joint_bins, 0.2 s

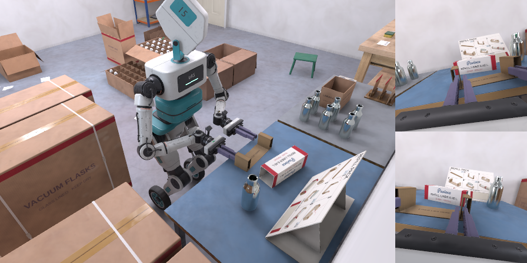R joints 19 28 -68 109 -61 -68 -90, 531 -96 31, 100 -1 0, -1 -100 -1, 13. L joints 5 25 -54 113 -70 -53 -98, 513 87 41, 100 -7 3, -7 -100 -5, 13. Torso joints 267. Base. Camera 1045 -953 968, -53 58 -61, 75 66 -2

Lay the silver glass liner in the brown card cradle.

123 129 129 142 134 119 116 25 136 168 122 150 129 163 132 25 128 128 128 128
